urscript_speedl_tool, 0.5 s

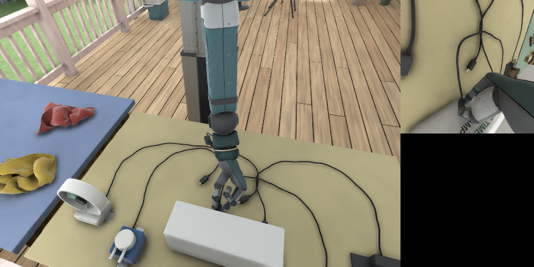R 26 591 294, -52 56 -64, 83 51 -23, 1, tips 15 36 124, 16 59 125, 7 45 63. Camera 646, -3 72 70, 100 5 0

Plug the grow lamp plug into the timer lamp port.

speedl(in_tool([-0.016, 0.002, 0.019, 0.01, 0.00, 0.04]), a=5)
rq_move(255)
set_thumb([0.000, 0.000, 0.000])
set_index([0.000, 0.000, 0.000])
set_middle([0.000, 0.000, 0.000])
